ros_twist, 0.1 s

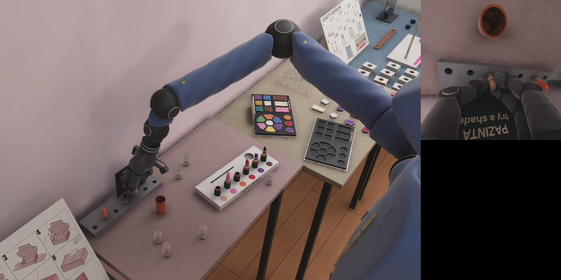R 859 58 58, 22 21 -95, -3 98 21, 5, tips 0 -16 177, 15 15 178, -15 9 178. Camera 105 819 1211, 39 -64 -66, -83 -56 4

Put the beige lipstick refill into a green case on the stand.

twist: {linear: {x: 0.000, y: 0.000, z: 0.000}, angular: {x: 0.00, y: 0.00, z: 0.00}}
gripper: {position: 0.000}
thumb: {thumb_x: 0.000, thumb_y: 0.027, thumb_z: -0.015}
index: {index_x: 0.000, index_y: -0.022, index_z: -0.010}
middle: {middle_x: 0.000, middle_y: -0.005, middle_z: -0.014}
